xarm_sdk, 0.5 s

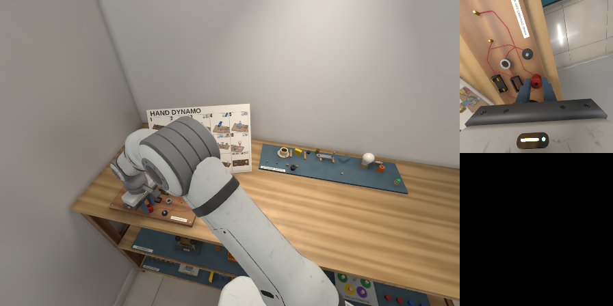R 327 554 48, 0 0 -100, -98 21 0, 23. Base. Camera 3 168 730, 69 16 -71, 23 -97 0
arm.set_servo_cartesian([326.6, 553.6, 48.4, -180.0, -0.2, -102.3])
arm.set_gripper_position(180)
base.move(0.0, 0.0, 0.0)

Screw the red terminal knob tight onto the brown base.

arm.set_servo_cartesian([326.6, 553.6, 47.2, -179.8, -0.1, -100.8])
arm.set_gripper_position(296)
